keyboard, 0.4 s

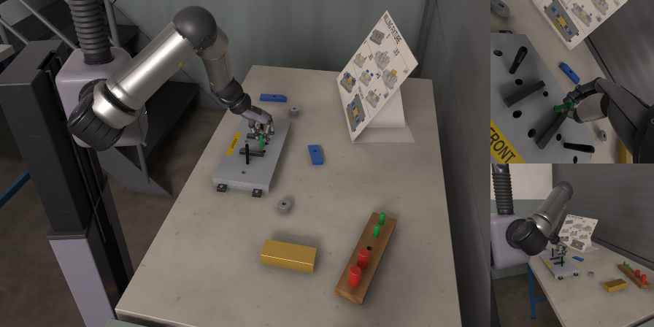R 17 743 1089, 0 100 0, 100 0 -7, 3, tips 12 32 104, 20 47 105, 4 48 106, -8 36 47. Base. Camera 1700, -2 61 79, 100 4 0

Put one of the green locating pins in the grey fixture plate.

> d6 f8 s3 k1 x3 thumb 0 0 -1 middle 0 -1 -1
